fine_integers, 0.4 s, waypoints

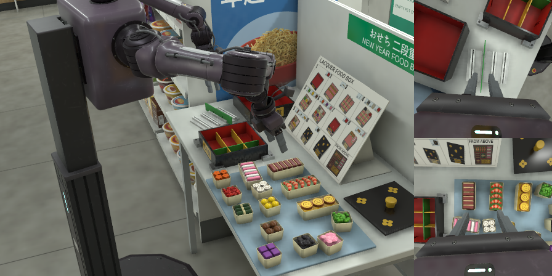R 429 -285 175, 32 -3 -95, -8 -100 0, 63. L 515 261 128, 4 -29 -96, -99 -12 0, 24. Base. Camera -360 -1399 980, 39 78 -50, 88 -48 -6
42902,-28511,17502,30820,-1223,5100,6300,51452,26127,12787,21884,-19396,3301,2409,0,0,0

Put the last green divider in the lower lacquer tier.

42931,-28520,17481,30825,-1210,5111,6300,51733,23041,3468,21878,-19452,3356,2409,-11,-16,2
